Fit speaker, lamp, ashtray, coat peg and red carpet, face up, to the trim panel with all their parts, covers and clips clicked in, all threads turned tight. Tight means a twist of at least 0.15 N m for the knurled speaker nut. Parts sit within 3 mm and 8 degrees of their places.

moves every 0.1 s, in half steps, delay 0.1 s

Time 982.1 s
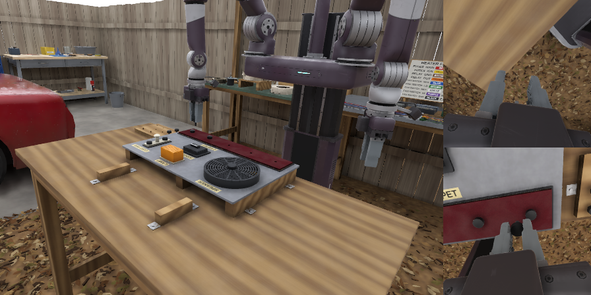C520 R483574519499600501423499564018e489446520 L603573427500600500520500598035e604446435

R581482427499484497500
R583484427499484497500
R583490427498482499500
R573506434498484499500
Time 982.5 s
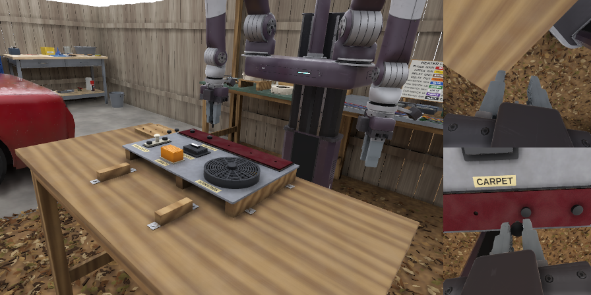C520 R501571504499600500416499554018e506444506 L603573427500600500520500598035e604446435

R559528444499486497500
R540542460
R518542481498496499500
R502530494
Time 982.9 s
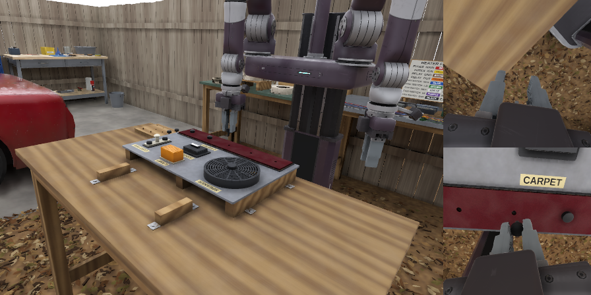C520 R512578494500600501412500548018e515452500 L603573427500600500520500598035e604446435

R499514502
hold
R501500503
hold
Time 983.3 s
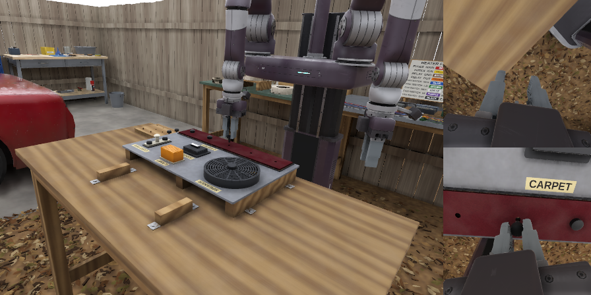C520 R512580493500600500412500547018e515454501 L603573427500600500520500598035e604446435

hold
R500506504
R500514504
R500518504
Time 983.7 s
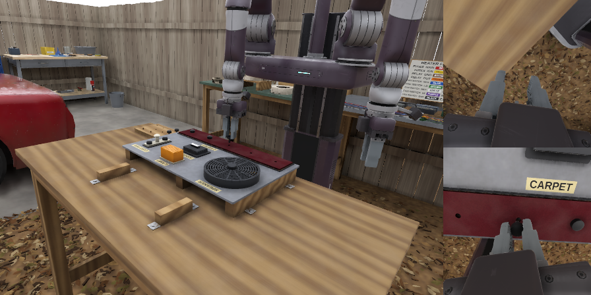C520 R512582494500600500412500547018e515455501 L603573427500600500520500598035e604446435

R500516504
R501516503
R500516500
R499516502
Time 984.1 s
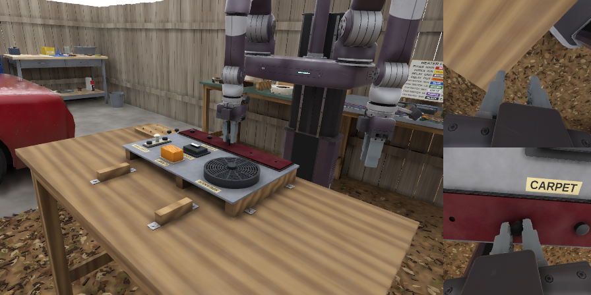C520 R512586494500600500412500547018e515459500 L603573427500600500520500598035e604446435

R501518503
R502518501
R502516501
R502516501
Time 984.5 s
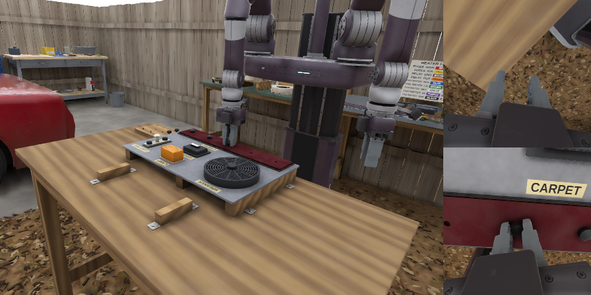C520 R512588494500600500412500547018e514461500 L603573427500600500520500598035e604446435

R502516501
hold
hold
hold
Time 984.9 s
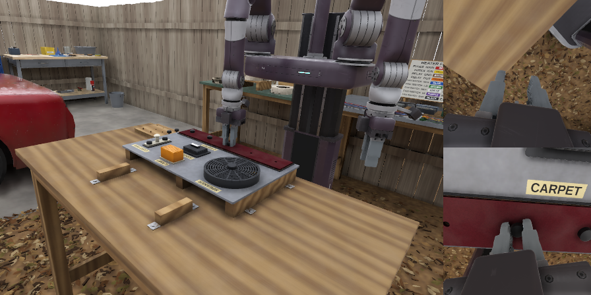C520 R512588494500600500412500547019e514461500 L603573428500600500520500598035e604446435

R502510501
R502504501
R502500501e496500488 Le499500502
R502496501e494496487 Le499500504
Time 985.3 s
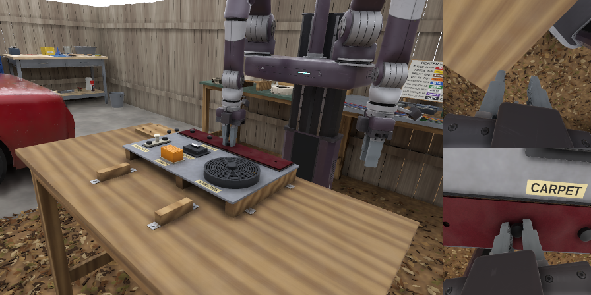C520 R512588494500600500412500547019e514461500 L603573427500600500520500598035e604446435

hold
hold
hold
R502496501500500500517
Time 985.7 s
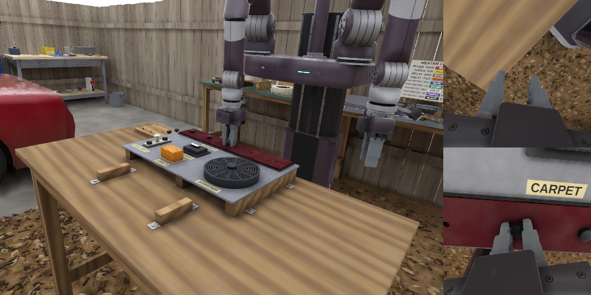C520 R512588494500600500412500547019e514461498 L603573427500600500520500598035e604446435

hold
hold
hold
R496486505
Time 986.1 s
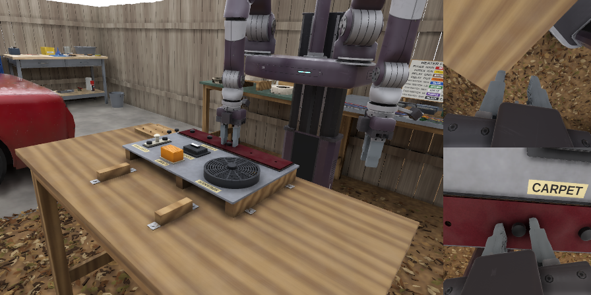C520 R512588493500600500412500547036e514461498 L603573427500600500520500598035e604446435

R490466504
R466460510500498500500
R432468520500496500500
R405480527500494500500
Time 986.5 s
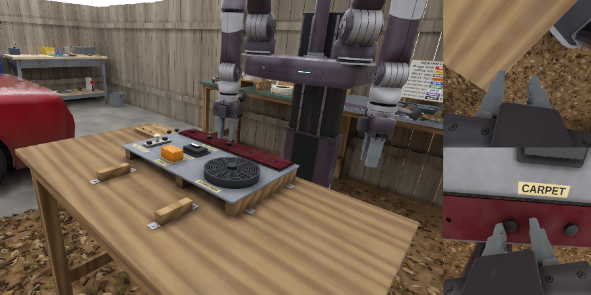C520 R505581495500600500411500546036e509454503 L604573427500600500520500598035e604446435

R391494532500492500500
R387502530500492500500
R388506529500494500500
R389506531500494500500
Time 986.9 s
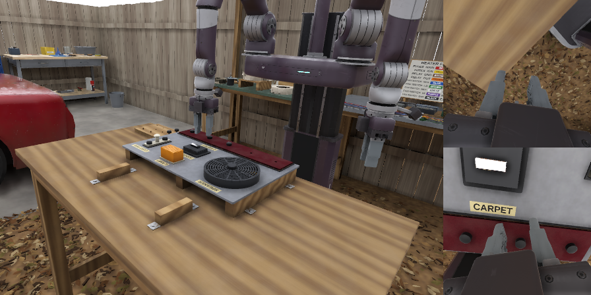C520 R482581501500600500409500541036e491455511 L603573427500600500520500598035e604446435

R390506534500492500500
R395508542499492502500
R399508555501492503500
R410510570501492503500
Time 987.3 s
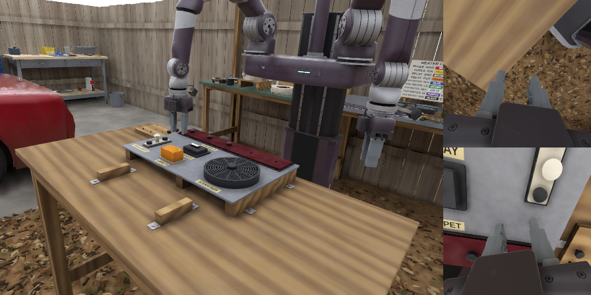C520 R460583509501600500407501536036e479459521 L603573427500600500520500598035e604446435

R422510583502492501500
R440510597500492500500
R457508608499492502500
R477508613501492503500
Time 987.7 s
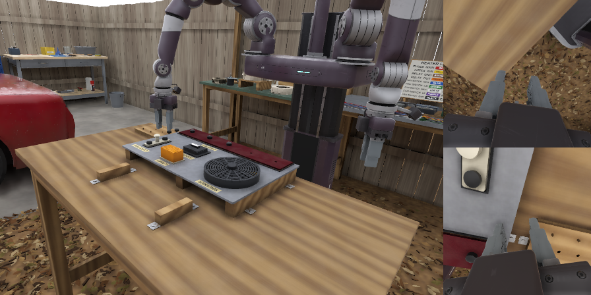C520 R446585528501600499405501530036e471463536 L603573427500600500520500598035e604446435

R493510616501492503500
R519510604502492501500
R546510589502492501500
R557514568502494501500
